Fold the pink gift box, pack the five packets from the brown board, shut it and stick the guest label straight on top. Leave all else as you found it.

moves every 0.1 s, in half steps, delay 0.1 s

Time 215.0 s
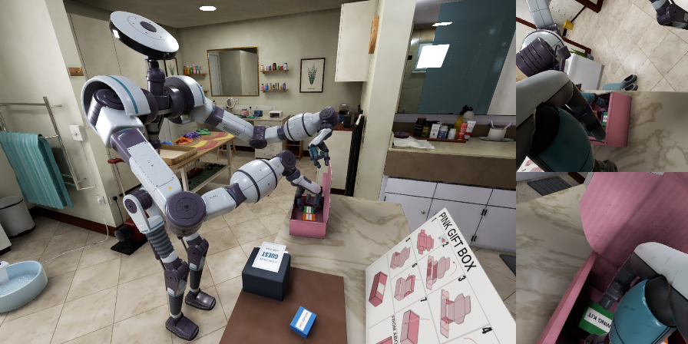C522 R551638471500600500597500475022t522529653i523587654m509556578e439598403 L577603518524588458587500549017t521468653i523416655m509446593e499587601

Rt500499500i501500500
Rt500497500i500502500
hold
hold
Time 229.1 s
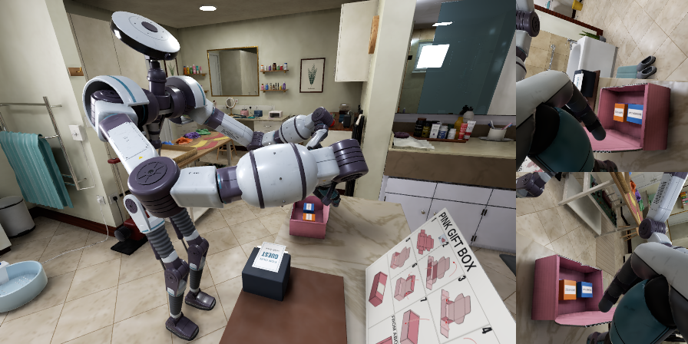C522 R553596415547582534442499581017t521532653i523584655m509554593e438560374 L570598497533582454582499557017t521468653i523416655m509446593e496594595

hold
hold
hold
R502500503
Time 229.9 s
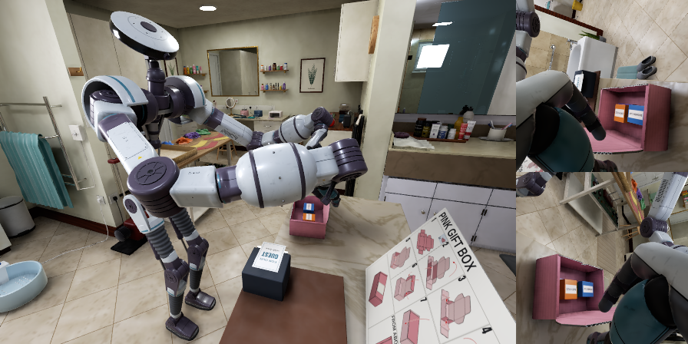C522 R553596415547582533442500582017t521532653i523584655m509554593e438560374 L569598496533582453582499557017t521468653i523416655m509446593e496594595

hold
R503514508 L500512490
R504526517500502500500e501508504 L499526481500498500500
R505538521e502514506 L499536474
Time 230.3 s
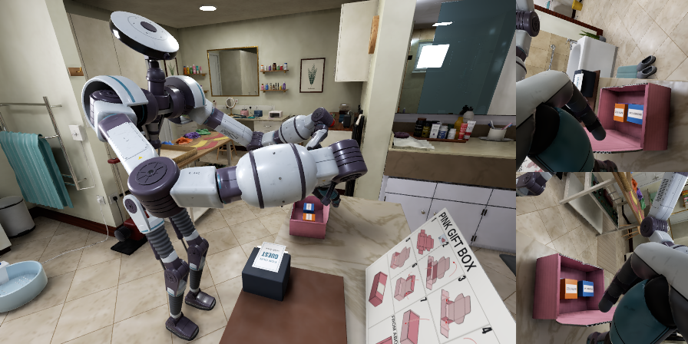C522 R553598416547582533442500582017t521532653i523584655m509554593e438560374 L569599495533582454582499557017t521468653i523416655m509446593e496594595

R506536520e502514506 L500534476500498500500
R506536520500502500500 L500532476500498500500
R505532518 L500532478
R504518512 L500520486499498498500
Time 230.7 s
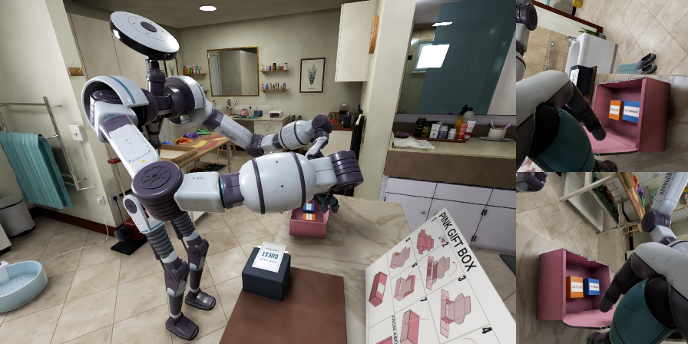C522 R555606420547582533444500583017t521532653i523584655m509554593e438563376 L569607490534582454581499559017t521468653i523416655m509446593e495597592

hold
hold
Rt500502500i500498500 Lt500497500i500501500
R500502500t500505500i501495500 Lt500494500i500504500
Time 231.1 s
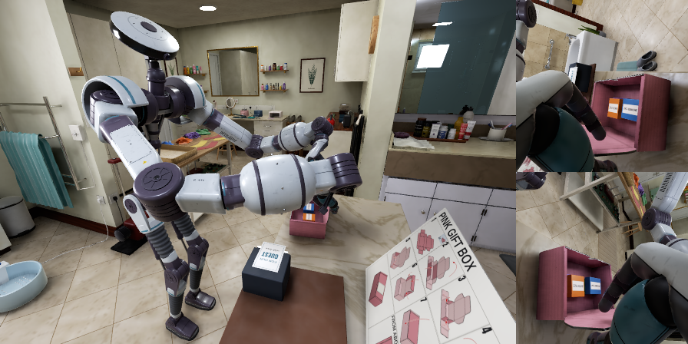C522 R555607421548582532444500583016t521532653i523584655m509554593e439565377 L569608489535582454581499559016t521468653i523416655m509446593e494598591

Ri501495500
Rt500504500i501495500 Lt500495500i500504500
Rt500503500i500495500 Lt500495500i500504500
Rt500503500i500495500 Lt500496500i501504500
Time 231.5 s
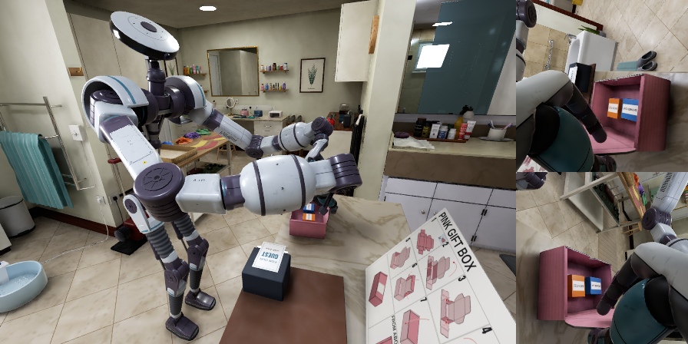C522 R555607421548582532444500583009t522537653i524578655m509554593e439565377 L569608489534582454581499559008t522462653i523421655m509446593e494598591

Rt499504500i500495500 Lt500495500i501504500
Rt500504500i501495500 Lt500495500i501504500
Rt500504500i501495500 Lt500495500i500504500
Rt500504500i501494500 Lt500500499i500504500
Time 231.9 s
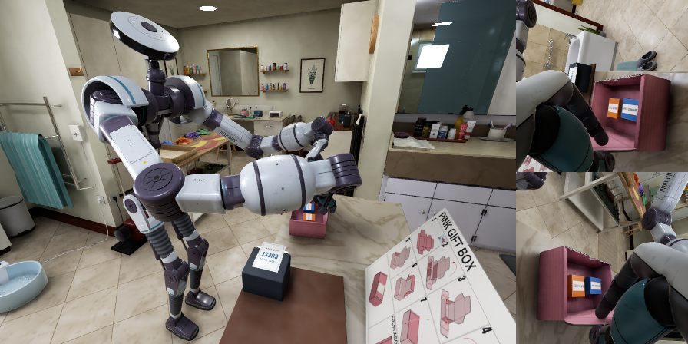C522 R555607421548582532444500583000t521542653i524571655m509554593e439565377 L569608489534582454581499559000t522456654i524426655m509446593e494598591

Rt500504500i501494500 Li500504500
Rt501505499i501494498m500500499 Lt499501500i500504500
Rt502515494i503484493m500500497 Lt500501500i501504500
Rt503525490i504475488m500499496 Lt500501500i501505500
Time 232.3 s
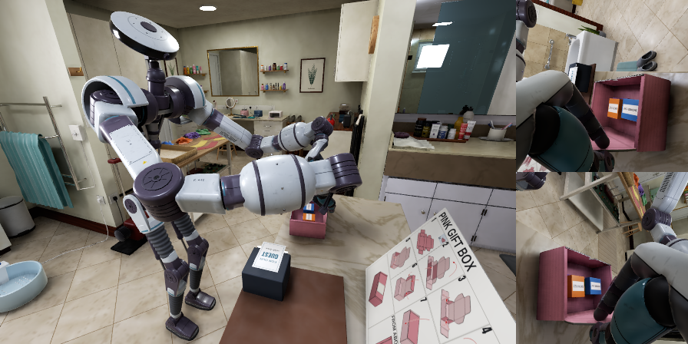C522 R555607421548582533444500583000t521544653i525568655m509554592e439565377 L569608489534582454581499559000t521457653i524430655m509446593e494598591

Rt503526489i504475487m500500496 Lt501495499i501504499
Ri503475488m500500496 Lt502484495i502514494m500500497
Rm500500496 Lt503474490i504523489m500501496
Ri503477489m500500496 Lt503473489i505525487m500500496
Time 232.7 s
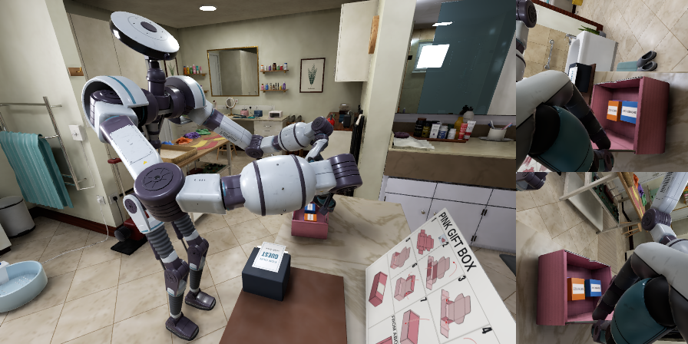C522 R555607421547582533444500583000t521547652i526565654m509554587e439565377 L569608489534582454581499559000t521454652i525434654m509446591e494598591

R498500501500504500500t505524490m500500496 L498500501500498500500i505525488m500500496
R490500507500516500500 L489500495500486500500m500500496
R479500515498530501500m500500496 L478500489500472500500m500500496
R473500521499538498500 L470500484499466498500t504475490m500500496
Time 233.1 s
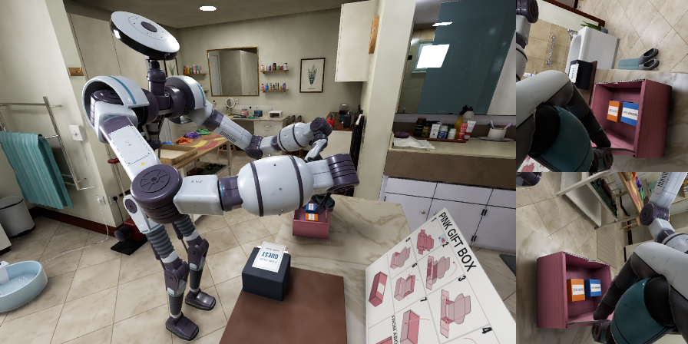C522 R554607422549582529449499586000t520547652i525565654m509554582e437565376 L569609489537582456577499564000t521453652i525435654m509446586e493599592

R474498525501540497500e434514461 L469496483498466497500
R478500528502540496500m500502498 L473498482498466497500m500500496
R483500529502540496500 L478500479498464497500
R489502530502540496500 L482502478497464495500
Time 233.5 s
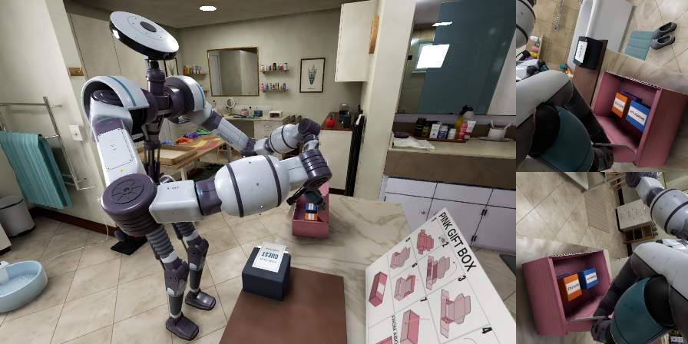C522 R550607426556582514475501597000t522548651i525565654m509555579e425568368 L564608486547581466560499580000t522453652i525436654m509446581e487604595

R494500531501540494500 L483504475495466493500m500498498
R495502532500538493500 L482502474497466492500
R497502534500538493500 L482504471496468491500
R499502534500538490500e482500491 L479508473495470486500
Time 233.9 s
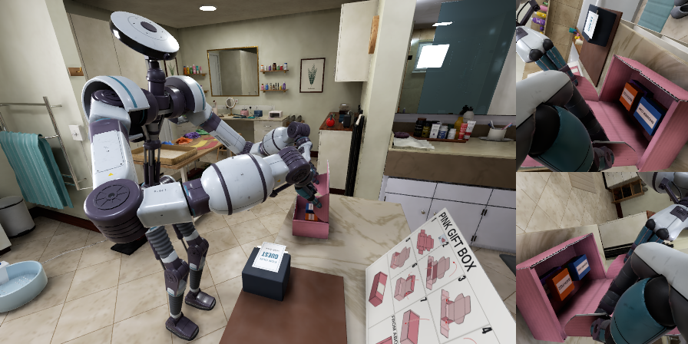C522 R548607432561579496506501600000t523548651i525565654m509556578e416570364 L561609481559578479536499593000t523452652i525435654m509444578e480611595

R499506537498538487500 L475516478495474482500
R491514536496532481500 L467524487494480477500
R478524532493524473500 L461532496493486473500
R463534523492516467500 L456542503493490468500t500476490
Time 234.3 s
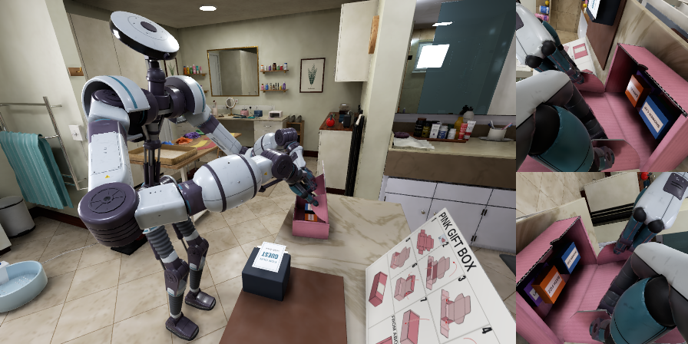C522 R547610437567572480528501596000t524548651i525566654m509556578e411574364 L556612479572568485521499598000t524452652i525435654m509444578e469619595

R456540518489508464500 L457548508493494468500e403548528
R455548512489502464500 L461552510495498467500e403540533
R460554506488500465500 L467554513496500469500e408530536
R466558497488500469500t500523491 L475556520496502473500e418520540
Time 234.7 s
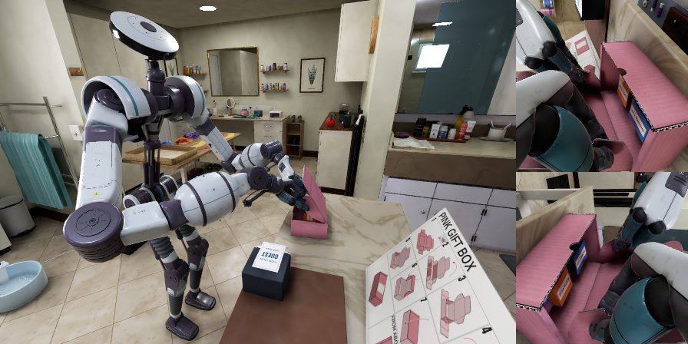C522 R539618439581552473532499595000t525548651i525566654m509556578e395588366 L549619481585550485518499598000t523452652i525435654m509444578e451627601

R472554488490500475500 L481550525497502478500
R482538488493500486500 L491534518
L496516508501500494500
R502506496
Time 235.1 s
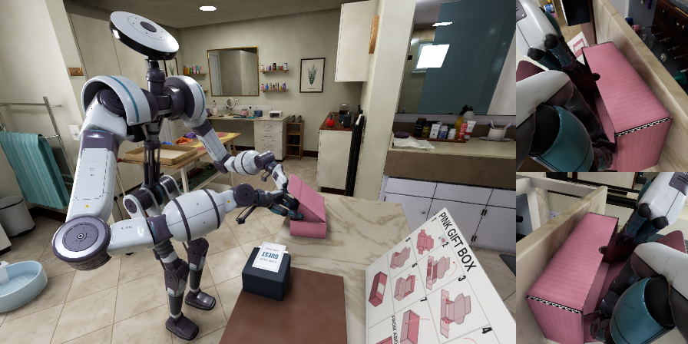C522 R535624438587541472531500595000t523548652i525566654m509556578e386596369 L547625484590541483519499598000t522452652i525435654m509444578e442629607

R502506496498502501500
hold
hold
hold
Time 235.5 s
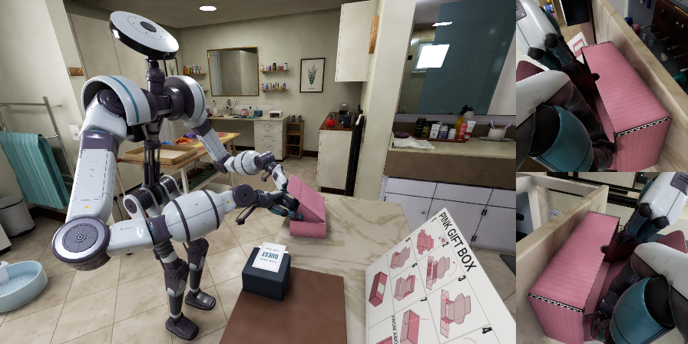C522 R535624438587541471532500595000t523548652i525566654m509556578e385596369 L547625484590541483519499598000t522452652i525435654m509444578e442629607

Rt500515494i503484493
Rt500504499i501496499
Rt500499500i500501500
hold
Ri500501500
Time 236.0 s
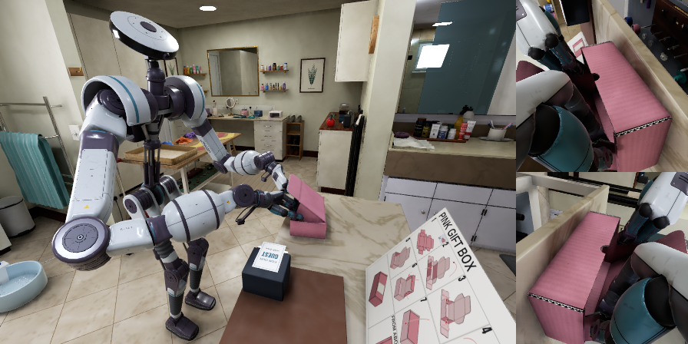C522 R535624438586541471532500595000t523546652i525567654m509556578e385596369 L547625484590541483519499598000t522452652i525435654m509444578e442629607

Rt501500500i500501500
Rt500497500i499504500
Rt500491500i499510500m500499505
Rt499487500i498512500
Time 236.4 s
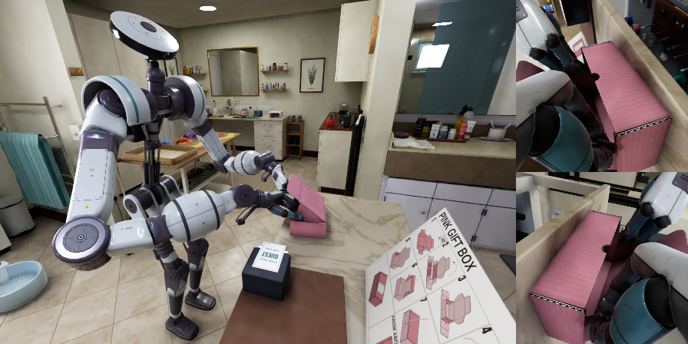C522 R535624438586541471532500595000t523544652i525570654m509556579e386596369 L547625484590541483519499598000t522452652i525435654m509444578e442629607

Rt499491501i499509501m500499509
Rt499497501m500500506
Rm500501505
R492496503t500499500i500503500m500500503
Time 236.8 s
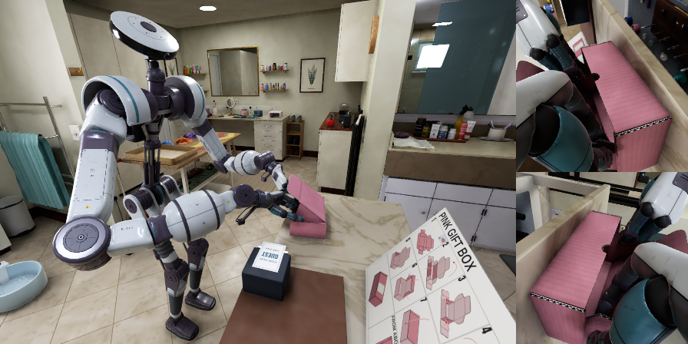C522 R535624438586541471532500595014t522534653i523581655m509555588e386596369 L547625484590541483519499598000t522452652i525435654m509444578e442629607

R467486508t500495500i499506500m500500503
R443476505501502502500t500491500i499509500
R435474487503506508500t500490500i498510499m500500502
R446478460506512515500t500489500i499511499
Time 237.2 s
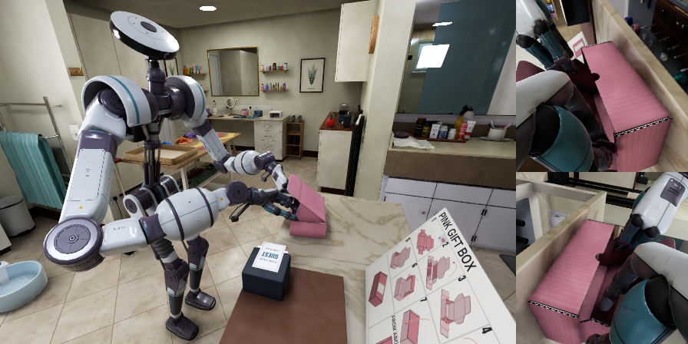C522 R527621438586542470533500594024t521528653i523588655m509555591e381596368 L547625484590541483519499598000t522452652i525435654m509444578e442629607

R470490431509518523500t500489500i499511500
R494498417512522528500t500489500i500511500
R514500422513524533500t500489500i500511500m500500501
R527496440513524533500t500489500i500511500
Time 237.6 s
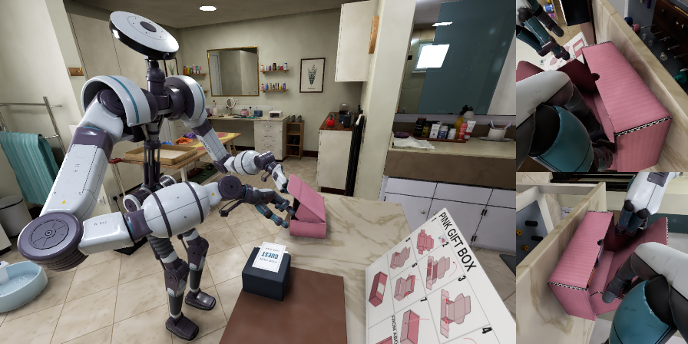C522 R522620423571559462546501589047t521512653i522604654m509555593e377587361 L547625484590541483519499598000t522452652i525435654m509444578e442629607

R537488462511524534500t500489500i500511500
R546484478511526534500t500489500i500510500
R553480488511526534500t500489500i500510500
R556480493513526533500t500489500i500510500
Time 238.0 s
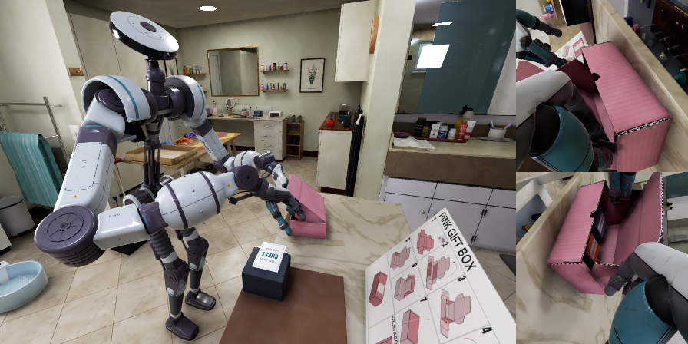C522 R529618417549576458560506580069t521498653i521619655m509555593e392584363 L547625484590541483519499598000t522452652i525435654m509444578e442629607

R558480492513524533500t500491499i500507499
R556480493513524533500i500504499
R557480495510524532500
R557480497510524532500t500499500
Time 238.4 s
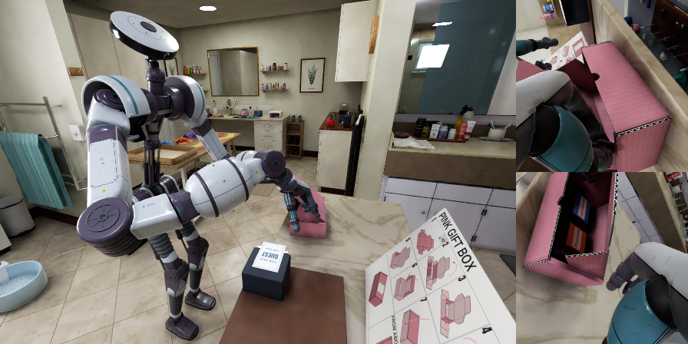C522 R538615416527587459569513571081t521489652i521626654m509555593e407583367 L547625484590541484519499598000t522452652i525435654m509444578e442629607

R556484503512524531500
R553486510512524531500
R548488520512524531500
R544488533510524532500
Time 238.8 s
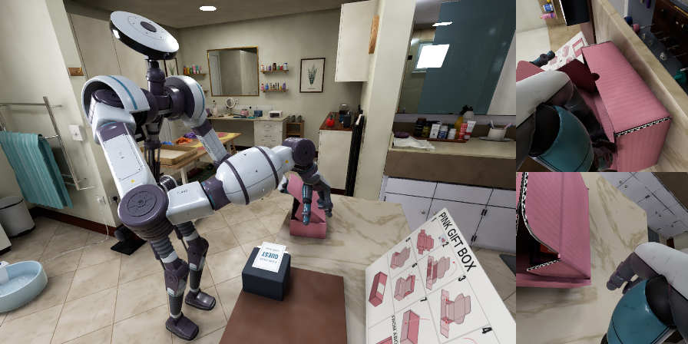C522 R548613417500593463576524560082t521489653i521626653m509555593e427579375 L547625484590541484519499598000t522452652i525435654m509444578e442629607

R540494550510526532500
R536498563510524532500
R533502572512524531500
R532502575510524529500 Lt501485495i503517493
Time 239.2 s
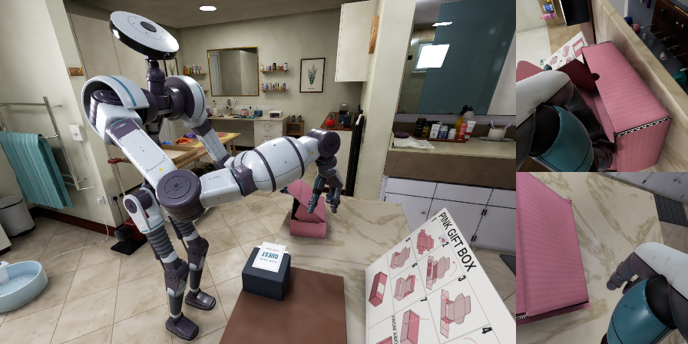C522 R555612429470592475579539548082t521489653i521627653m509555593e449573392 L547625484590541484519499598000t522452652i525435654m509444578e442629606

R532502578510524529500e573474578 Lt501496499i501504499
R531502576512524531500 Lt500501500i500499500
R532502575512524531500
R527510571509522528500 Lt500501500
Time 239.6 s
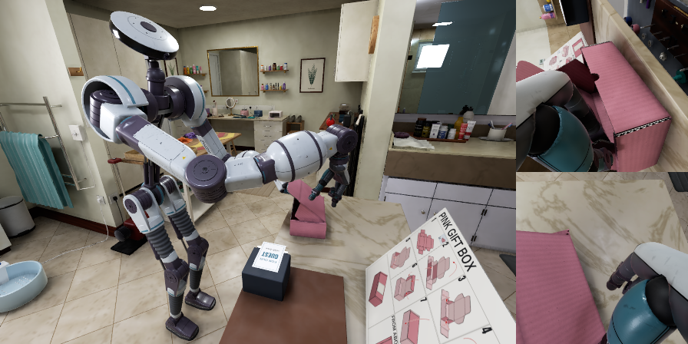C522 R560612445448584489576552539082t521489653i521627653m509555593e463568409 L546626484590541484518499598000t521454652i525433654m509444578e442629606

R516522562506516520500 Li500500499
R503534547504510509500 L492496503t501502500i500499500
R493542532502504503500 L468486510t500506500i499493500m500500502
R487538523 L445474519t500510501i498487500m500501506
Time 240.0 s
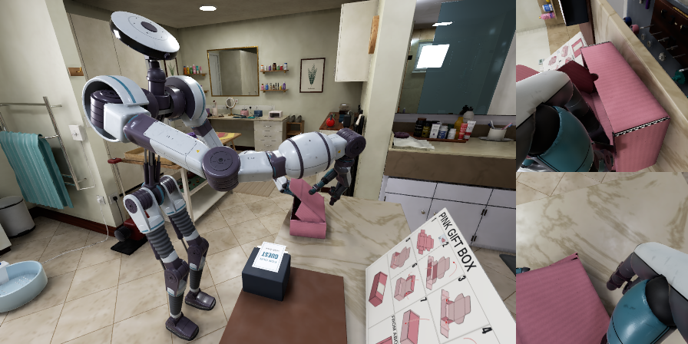C522 R561617455439579497574558535082t521489653i521627653m509555593e468567418 L546625485590541484519498598000t522455652i525431654m509444578e441629607

R482532520 L433466534501500504500t500511501i498486500m500504507
R480528516501500497500 L443464554502500511500m500501505
R484518509503504491500t502502501 L464464578504500519500m500500503e503458575
R491510501504506488500 L486458585505500528500m500500503e534442578
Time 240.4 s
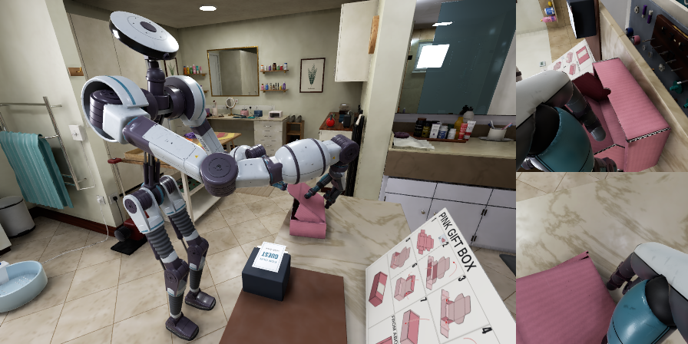C522 R558622458439579497574558535083t520487652i521627653m509555593e466572419 L534619493588545484519498598014t521466653i523417654m509446586e436627614

R494506499504504492500t503503501 L508442560506502537500m500500503e577440549
Rt503504501 L521424524507502539500m500500503e607456497
L534410496509500538500m500500503e626470450
L539406478508500536500m500500503e634470430
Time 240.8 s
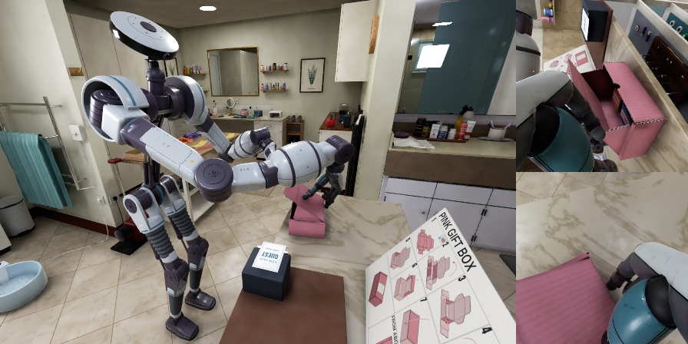C522 R557623459443582499577554534082t522489652i521627653m509555593e463576415 L534607503575565485520499598016t522467653i523416654m509446589e448617624

Rt501503501 L548400467507500527500m500500503e634462423
Rt502503501 L548408464502500518500m499499502e615460428
Rt502502501 L532442476501500509500e569474452
hold
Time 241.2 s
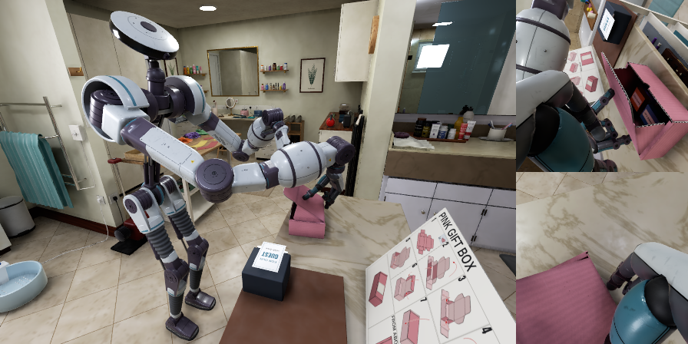C522 R557623458443582500577554534081t523489653i521627653m509555593e463576416 L542590497563576488520499598016t522467653i523416654m508446593e472610610

hold
Rt499503500 L499498503
hold
Rt499502500
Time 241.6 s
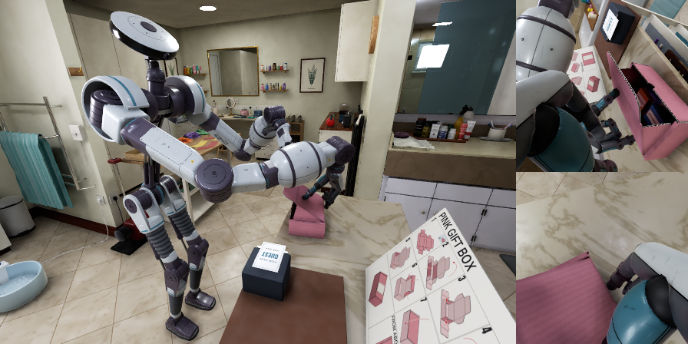C522 R557623459443582500577554534081t523490652i521627653m509555593e463576416 L543589497563577488520499598016t522467653i523416654m508446593e475609608

Rt499502501 L501500497
hold
Rt498502501 L499500498
Rt498501500 L499500498
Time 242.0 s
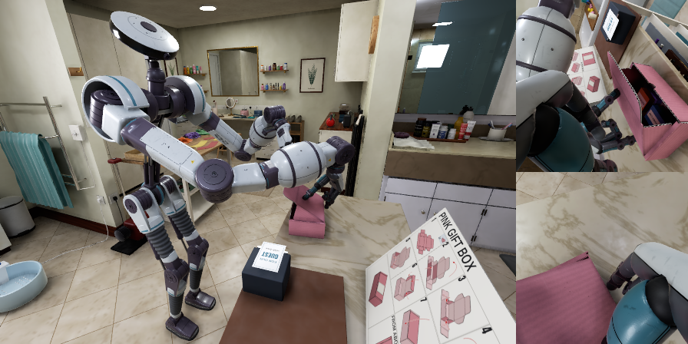C522 R557623459443582500577554534080t523490653i521627653m509555593e463576415 L543589497563577488520499598016t522467653i523416654m508446593e476609608

hold
hold
Rt498500500
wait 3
Rt499500499
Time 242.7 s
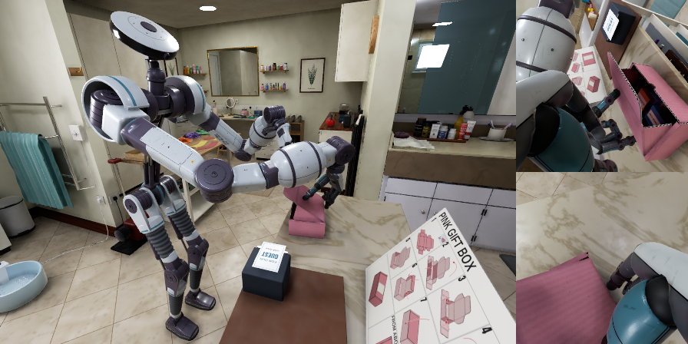C522 R557623459443582500577554534081t521490653i521627653m509555593e463576416 L543589496563577488520499598016t522467653i523416654m508446593e476609608

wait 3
Rt501500500
Rt501501500
Rt501502500
Rt501505501
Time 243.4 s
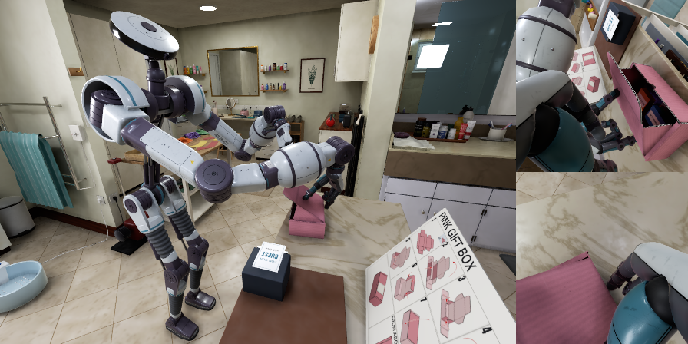C522 R557623459443582500577554534081t521489652i521627653m509555593e463576415 L543589496563577488520499598016t522467653i523416654m508446593e476609608

Rt501506501
hold
Rt501504501
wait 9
R500502500
hold
Rt501502501
hold
hold
Rt501502500
hold
hold
Rt501501500
hold
Rt501502500
hold
hold
hold
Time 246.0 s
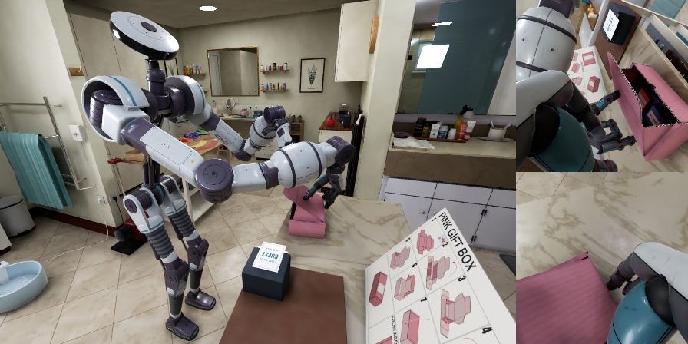C522 R557623458443582500577554534077t522493652i521627653m509555593e463576415 L543589496563577488520499598016t522467653i523416654m508446593e476609608

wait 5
L498504494
L487518467499500503500
R498502501501502497500 L476534437502500506500
R494506502502502492500 L467546416503500508500
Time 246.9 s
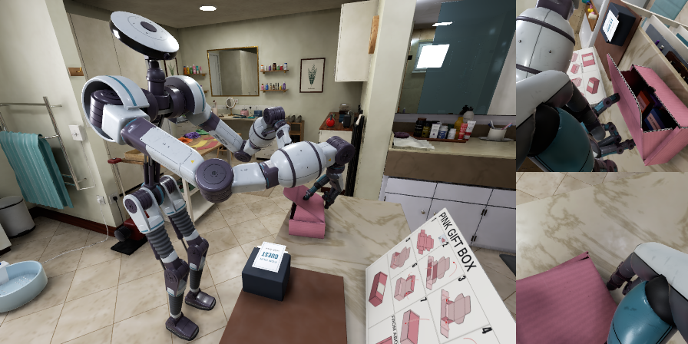C522 R557623459443582500577554534077t522494652i521627653m509555593e463576416 L541591493562578488520499598016t522467653i523416654m508446593e476610606

R487508502504504485500 L465546415503500508500e498530431
R482510502506504481500 L462550427502502511500e491532438
R481508501505506479500 L458552446502502518500
R484510501505504479500e456534460 L453560474505500525500
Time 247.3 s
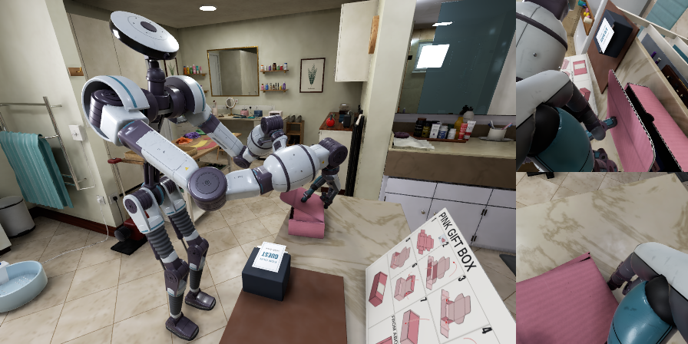C522 R555625459452588503583544534076t522495652i521627653m509555593e456583409 L533603476555583490521498598016t522467653i523416654m508446593e475617591

R488510501505502479500 L453560496506500530500
R492510498505502479500 L461566507507500534500
R489512498505502479500 L475566505507500534500
R491512497505500479500t501501500 L486568505508500536500
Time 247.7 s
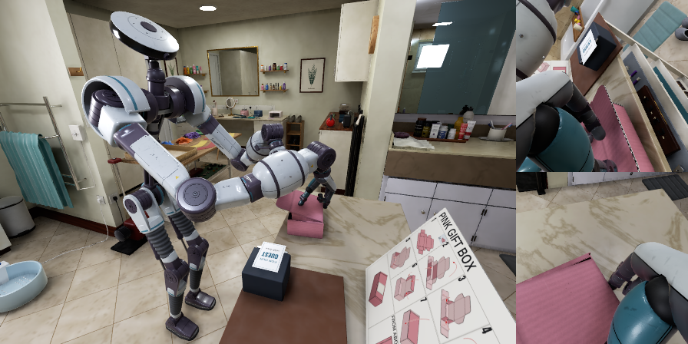C522 R554627460463593506588533534076t522495652i521627653m509555593e450587405 L525614476538592493521499598016t522467653i523416654m508446593e472619590

R491512497505500479500t502501500 L492566503508500533500e490510485
R495510496 L492562503507500527500
Rt499496501 L491556501505500521500
Rt498494500 L493554505503498515500i500501501
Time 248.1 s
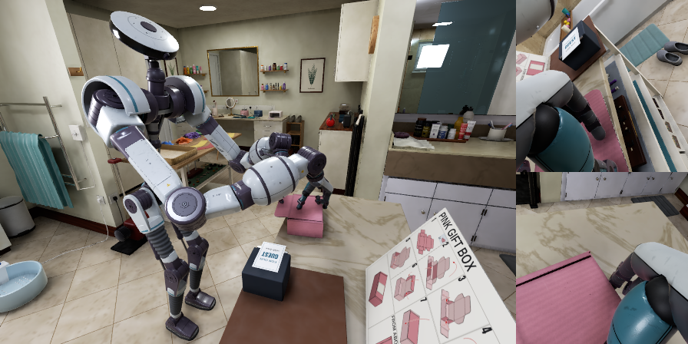C522 R553628459474596508591522535077t524494653i521627653m509555593e442592401 L521627477517599497522499598016t522467653i523417654m508446593e470621588

R501502502t497495500 L498558504504498512500i500500501
L501564502504500509500t500496499i500502500
R503504498501500502500t496500499 L507558500503500508500t500500501i500499500
R508494497497500514500 L517524496501500502500t500501500
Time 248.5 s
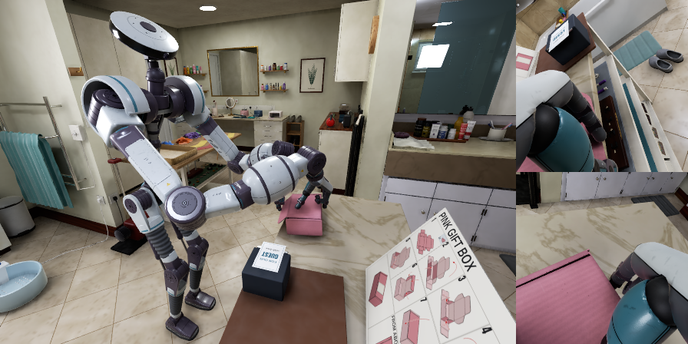C522 R553628460473596508591523534083t522488652i521627653m509555593e443592401 L520637477510600499521499598013t522465653i523419654m508446593e467623588

R513484501495500528500t499500500 L525488495499500496500i499497501
R518476505491498536500t501500500 L529460492499500491500
R516484509490494538500t501500501i502494503 L528458495499498491500t498502500
R516486509487492538500i503491504 L524456496500498493500
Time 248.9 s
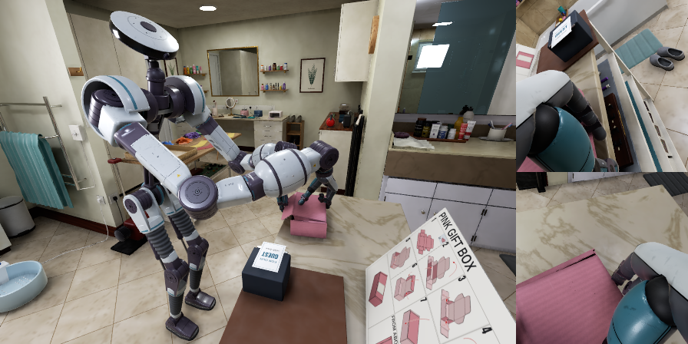C522 R555625459456590505585540533085t521489652i520634651m509555593e451585406 L524635476512599499522499598015t523466653i523417655m508446593e469622587

R515484504488490535500i503489504 L523452494499500491500t497502501e520490486
R508488502491492523500i502489503 L523454494498500489500t497502501i499499500
Ri502490503 L524458493496500488500
R496500501i502492503 L530466491495500482500t497501500
